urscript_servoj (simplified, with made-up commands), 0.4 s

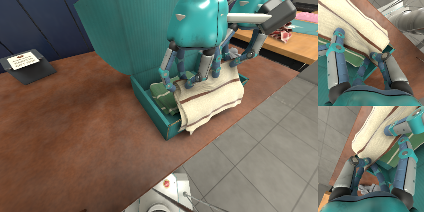R joints 70 49 -72 108 83 -89 51, 407 -181 143, -6 -5 -100, 93 37 -7, 0, tips 0 -8 121, 75 0 122, 0 6 119, -33 0 124. L joints 91 14 -88 94 -87 72 -61, 328 -58 142, -8 -4 -100, -92 -38 9, 0, tips 0 6 122, 76 0 122, 0 -7 122, -33 0 123. Torso joints 501. Base. Head 0 52. Camera 152 0 287, 61 0 -79, 0 -100 0
right: servoj([1.2248, 0.8485, -1.2617, 1.8890, 1.4471, -1.5480, 0.8933])
right: rq_move(254)
right: set_thumb([0.000, -0.008, 0.121])
right: set_index([0.075, 0.000, 0.122])
right: set_middle([0.000, 0.006, 0.119])
right: set_ring([-0.033, 0.000, 0.124])
left: servoj([1.5955, 0.2463, -1.5321, 1.6439, -1.5190, 1.2595, -1.0655])
left: rq_move(255)
left: set_thumb([0.000, 0.006, 0.122])
left: set_index([0.076, 0.000, 0.122])
left: set_middle([0.000, -0.007, 0.122])
left: set_ring([-0.033, 0.000, 0.123])
set_torso([0.501])
set_base([0.000, 0.000, 0.0000])
set_head([0.0010, 0.9081])

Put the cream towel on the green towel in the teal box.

right: servoj([1.1648, 0.8289, -1.2400, 1.8762, 1.2883, -1.4237, 0.8836])
right: rq_move(255)
right: set_thumb([0.000, 0.003, 0.114])
right: set_middle([0.000, -0.007, 0.111])
left: servoj([1.6314, 0.2234, -1.6179, 1.6247, -1.6228, 1.2822, -1.0214])
left: set_thumb([0.000, -0.008, 0.113])
left: set_middle([0.000, 0.012, 0.109])
left: set_ring([-0.033, 0.000, 0.124])
set_torso([0.502])
set_base([0.000, 0.000, 0.0005])
set_head([0.0010, 0.9063])
